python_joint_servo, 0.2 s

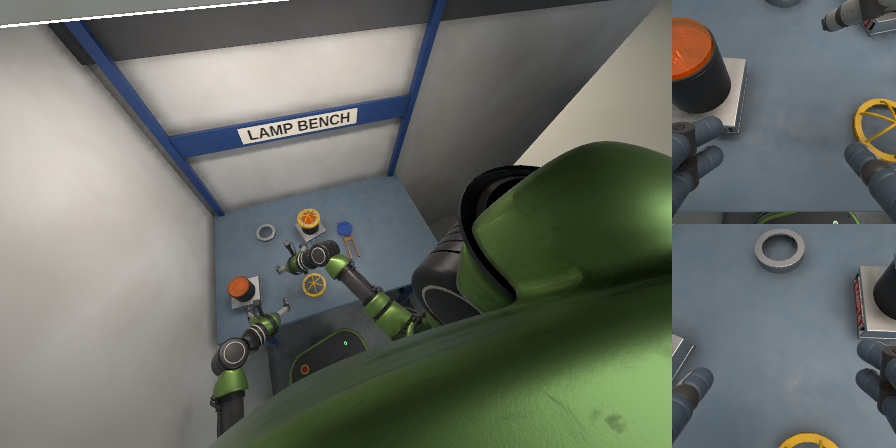R joints -15 -14 108 43 -63 68, 480 -52 140, 61 12 -78, 22 -98 3, 101, tips 0 -60 146, 12 59 147, -12 59 147. L joints -11 -35 118 53 -59 51, 356 81 134, 64 -19 -74, -28 -96 0, 86, tips 0 52 146, 12 -51 146, -12 -51 146. Torso joints 781. Base. Camera 90 -34 953, 46 -26 -85, -49 -87 0
right.servo_j([-0.259, -0.249, 1.888, 0.754, -1.096, 1.184])
right.gripper.move(0.101)
right.move_thumb(0.000, -0.060, 0.146)
right.move_index(0.012, 0.059, 0.147)
right.move_middle(-0.012, 0.059, 0.147)
left.servo_j([-0.195, -0.603, 2.068, 0.926, -1.032, 0.883])
left.gripper.move(0.086)
left.move_thumb(0.000, 0.052, 0.146)
left.move_index(0.012, -0.051, 0.146)
left.move_middle(-0.012, -0.051, 0.146)
torso.move(0.781)
base.move(0.000, 0.000, 0.000)

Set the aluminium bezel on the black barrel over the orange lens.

right.servo_j([-0.180, -0.321, 1.860, 0.881, -0.963, 0.974])
right.gripper.move(0.102)
right.move_thumb(0.000, -0.060, 0.145)
right.move_index(0.012, 0.059, 0.146)
right.move_middle(-0.012, 0.059, 0.146)
left.servo_j([-0.195, -0.603, 2.066, 0.926, -1.031, 0.882])
left.move_thumb(0.000, 0.052, 0.145)
